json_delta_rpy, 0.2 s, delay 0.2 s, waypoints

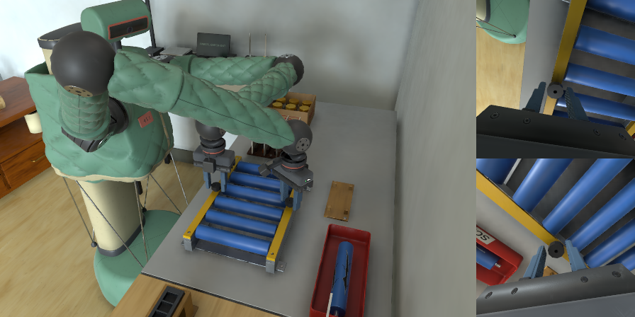R 743 -275 78, 0 0 -100, -82 57 0, 39. L 517 -270 79, 0 0 -100, 100 -1 0, 39. Base. Camera 880 -1078 760, -28 78 -55, 95 32 -3

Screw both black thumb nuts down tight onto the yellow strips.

{"right": {"position": {"x": -0.7, "y": 0.4, "z": 1.2}, "rotation": {"roll": 0.1, "pitch": 0.1, "yaw": 14.2}}, "left": {"position": {"x": 0.1, "y": -0.3, "z": 1.0}, "rotation": {"roll": 0.0, "pitch": 0.1, "yaw": 13.7}}, "base": {"forward": 0.5, "left": -0.3, "turn_left": 0.0}}
